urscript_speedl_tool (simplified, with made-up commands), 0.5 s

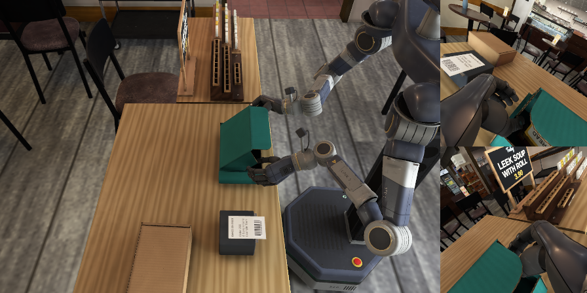R 111 916 937, -80 51 -31, -36 0 93, 0, tips 17 39 123, 21 53 125, 5 52 124, -12 47 119, -28 51 110. L 118 928 705, -67 52 53, 62 0 79, 29, tips 15 -25 125, 21 -69 125, 4 -69 126, -12 -68 122, -28 -71 110. Base. Camera 1843, 0 76 65, 100 0 0

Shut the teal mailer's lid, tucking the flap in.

right: speedl(in_tool([0.000, -0.001, 0.000, 0.00, 0.00, 0.00]), a=5)
right: rq_move(254)
right: set_thumb([0.000, 0.000, 0.000])
right: set_index([0.000, 0.000, 0.000])
right: set_middle([0.000, 0.000, 0.000])
right: set_ring([0.000, 0.000, 0.000])
right: set_little([0.000, 0.000, 0.000])
left: speedl(in_tool([0.004, -0.052, -0.066, -0.19, -0.29, 0.20]), a=5)
left: rq_move(87)
left: set_thumb([-0.001, 0.035, -0.001])
left: set_index([0.001, -0.033, 0.001])
left: set_middle([0.000, -0.034, -0.001])
left: set_ring([0.000, -0.031, 0.000])
left: set_little([0.000, -0.033, -0.001])
set_base([0.000, 0.000, 0.000])
